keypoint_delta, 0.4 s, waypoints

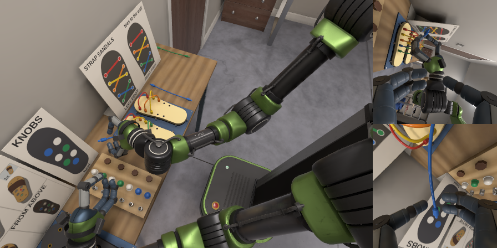R -242 610 283, -74 65 20, 23 51 -83, 24, tips 0 -21 130, 12 20 131, -12 20 130. L -200 531 135, 17 9 98, -19 -97 12, 26, tips 0 22 129, 12 -21 131, -12 -21 131. Base. Camera 1586, 3 87 49, 100 -3 0

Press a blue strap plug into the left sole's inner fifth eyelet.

R496503501504508487497493510t500508500i500492500m500492500 L500500500500495500502504499t500501500i500500500m500500500
